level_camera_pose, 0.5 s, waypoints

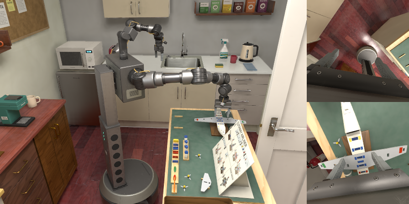R 482 920 1534, 0 100 0, -99 0 13, 80. L 38 696 2254, 0 100 0, 44 0 -90, 110. Base. Camera 1080, -1 46 89, 100 2 0
R620730634500600500401500513080 L510674814500600500544500410110 B500500500

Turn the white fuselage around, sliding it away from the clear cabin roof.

R620749634500600500401501512080
